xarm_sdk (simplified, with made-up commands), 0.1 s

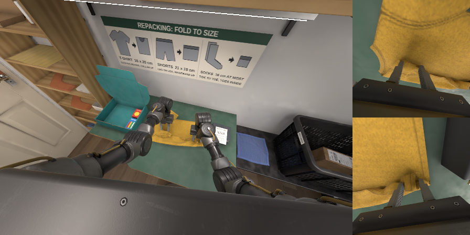R 475 -99 33, -14 1 -99, -10 -99 0, 40. L 537 132 32, -35 4 -94, -10 -99 0, 40. Base. Head 6 54. Camera 122 7 768, 58 6 -81, 10 -99 0
right.set_servo_cartesian([475.5, -98.9, 32.5, 179.7, 8.2, -6.0])
right.set_gripper_position(306)
left.set_servo_cartesian([537.2, 131.8, 32.1, -179.9, 20.4, -5.9])
left.set_gripper_position(308)
base.move(0.0, 0.0, 0.0)
head.move(5.8, 54.5)

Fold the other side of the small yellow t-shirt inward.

right.set_servo_cartesian([480.5, -99.6, 31.9, 179.7, 8.1, -6.1])
left.set_servo_cartesian([541.8, 131.6, 31.9, -180.0, 20.3, -5.9])
head.move(5.9, 54.4)
